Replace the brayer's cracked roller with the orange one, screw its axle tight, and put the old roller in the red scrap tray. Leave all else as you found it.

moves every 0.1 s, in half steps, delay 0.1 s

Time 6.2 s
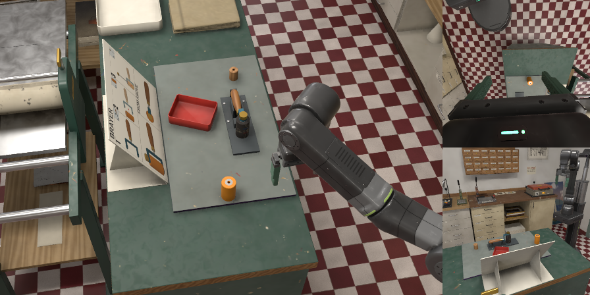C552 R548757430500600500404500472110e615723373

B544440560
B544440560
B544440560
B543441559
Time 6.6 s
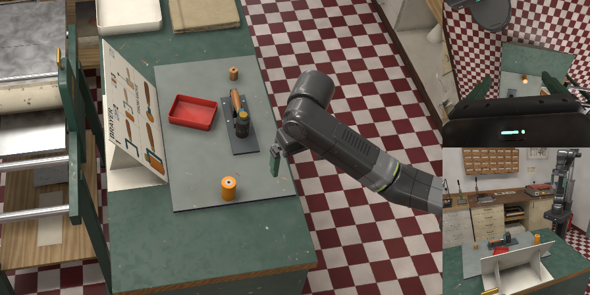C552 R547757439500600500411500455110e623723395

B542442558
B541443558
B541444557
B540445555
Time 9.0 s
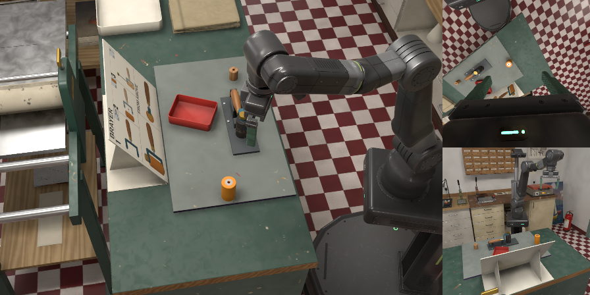C552 R525757465500600500470500405110e611723488

B509487513
B507489510
B505492507
B503496504
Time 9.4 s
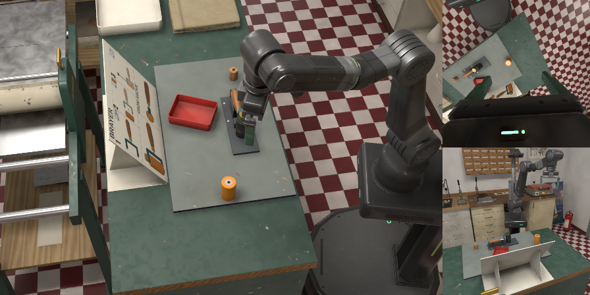C552 R524757466500600500474500404110e609723491

hold
hold
hold
hold
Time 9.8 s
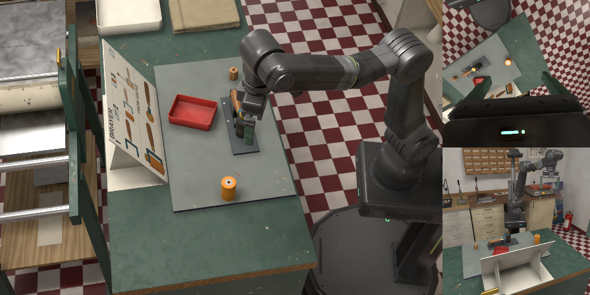C552 R524757466500600500474500403110e609723491

R502506513500510500460
R503518525500522500460
R504532545500540498460
R502546564502556498462
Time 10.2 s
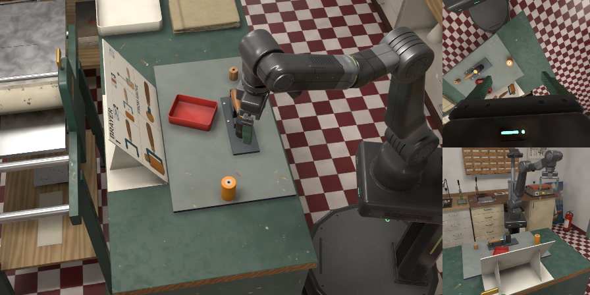C552 R524760469501600500462500407087e611722494

R500556575502570498500
R503560582502576498500
R502564586502578500500
R500564586502580500500
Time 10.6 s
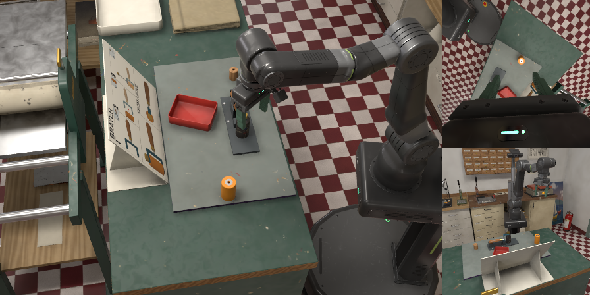C552 R524773486503600501420503440062e614720500

R501564584502580500500
R501564584502580502500
R501564584502580502500
R501564584502580502500
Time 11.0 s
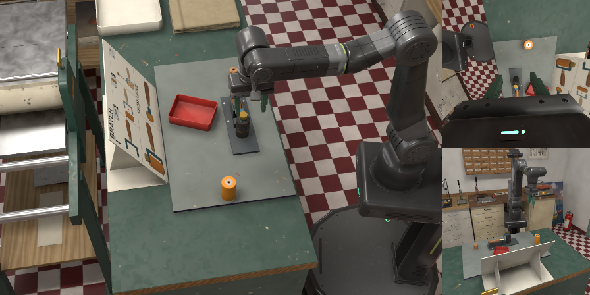C552 R523789507502600500400502506059e614720505

R499564581502582502500
R501564582502580502500
R501564584502576502500
R501564582502574502500
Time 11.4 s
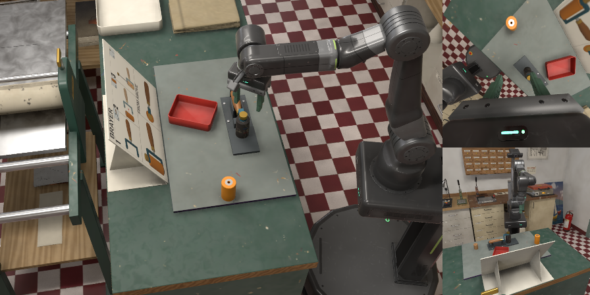C552 R523803523501600499418501557059e610721510

R501568580502574502500
R501572573502574500500
R501574557502574500500
R501570539502568502500
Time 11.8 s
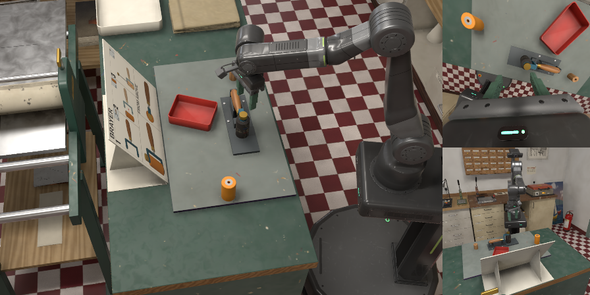C552 R523818540501600500462501593059e603724515

R502552523502548502500
R502530511500526500500
R503514505500512500500
hold
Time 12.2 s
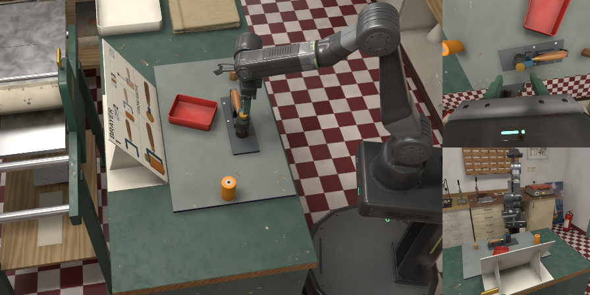C552 R523829545500600499493501600059e599726517

hold
R500498498
hold
hold
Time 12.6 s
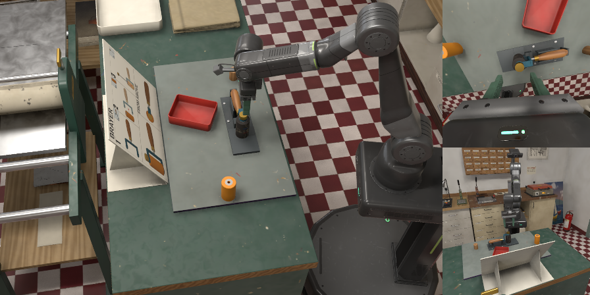C552 R522829545500600500494500600059e599726517

hold
hold
R504498499
hold
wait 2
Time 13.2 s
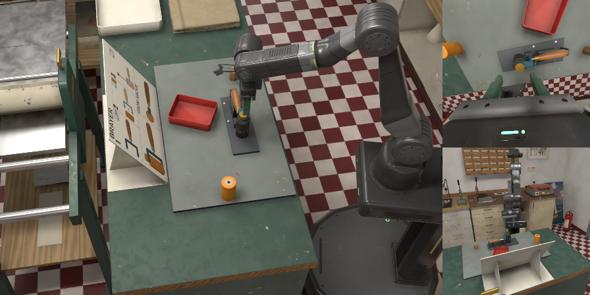C552 R523829545500600500494500600059e599726517

R504506503500500500485
R503518505
R500536508500502500500
R500550510500504500500
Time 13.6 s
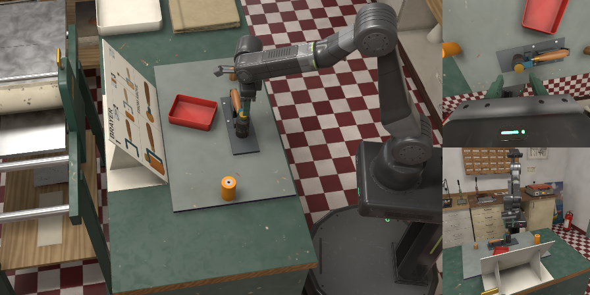C552 R522835546500600500495500600044e597727518

R500552508
R501544504
R502530502
R502518500
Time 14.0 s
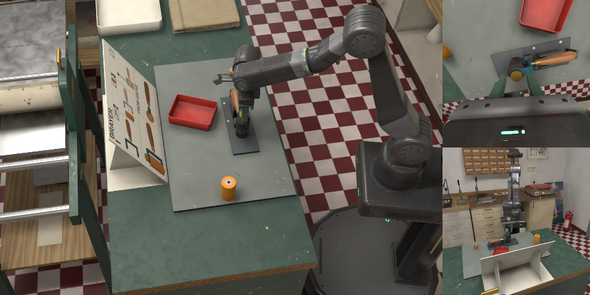C552 R522843547500600500496500600044e592730519

R502510498500498500500
R502506498500496500460
R502502500500500500460
R502498500500504500460
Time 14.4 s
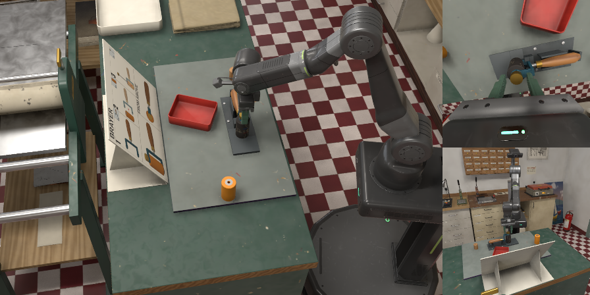C552 R522845547500600500494500600044e590731519

hold
hold
R502498498500500500472
hold
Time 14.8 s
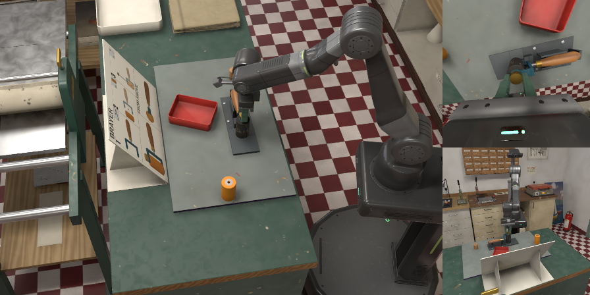C552 R522845547500600500496500600025e591730519

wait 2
R502498500500454502500
R502498500500408502500
R500498500500392500500
R500498500500390500500
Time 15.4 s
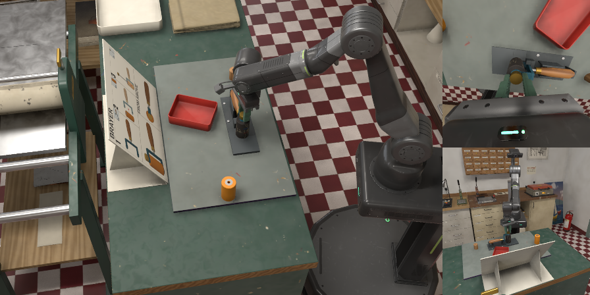C552 R522845548500600500444500583025e591730519

R500498500500392500500
R502498498500392502500
R502498498500392500500
R502498498500392500500
